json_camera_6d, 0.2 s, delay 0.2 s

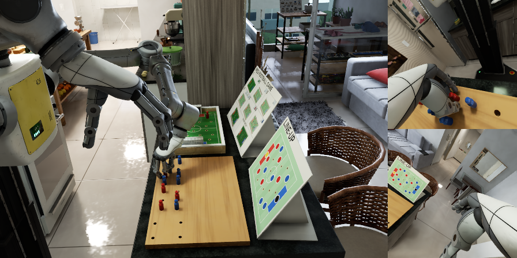R -109 13 532, 5 89 45, 100 -4 -2, 104, tips 9 -10 133, 25 112 135, 7 113 135, -11 113 131. L -105 162 1220, 4 89 45, 70 -35 62, 22, tips 15 -31 134, 26 -69 136, 6 -70 135, -11 -43 71. Base. Camera 730, -5 -89 -45
{"right": {"position": [-0.109, 0.013, 0.532], "rotation": [0.004, -0.454, 0.891, 0.999, -0.038, -0.024], "gripper": 0.104, "thumb": [0.009, -0.010, 0.133], "index": [0.025, 0.112, 0.135], "middle": [0.007, 0.113, 0.135], "ring": [-0.011, 0.113, 0.131]}, "left": {"position": [-0.105, 0.162, 1.220], "rotation": [-0.711, -0.286, 0.642, 0.702, -0.347, 0.622], "gripper": 0.022, "thumb": [0.015, -0.031, 0.134], "index": [0.026, -0.069, 0.136], "middle": [0.006, -0.070, 0.135], "ring": [-0.011, -0.043, 0.071]}, "base": [0.000, 0.000, 0.000]}

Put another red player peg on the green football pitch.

{"right": {"position": [-0.109, 0.013, 0.533], "rotation": [0.004, -0.453, 0.891, 0.999, -0.038, -0.024], "gripper": 0.104, "thumb": [0.009, -0.010, 0.133], "index": [0.025, 0.112, 0.135], "middle": [0.007, 0.113, 0.135], "ring": [-0.011, 0.113, 0.131]}, "left": {"position": [-0.105, 0.162, 1.221], "rotation": [-0.711, -0.286, 0.642, 0.701, -0.347, 0.622], "gripper": 0.020, "thumb": [0.016, -0.033, 0.134], "index": [0.026, -0.067, 0.136], "middle": [0.006, -0.068, 0.135], "ring": [-0.011, -0.043, 0.071]}, "base": [0.000, 0.000, 0.000]}
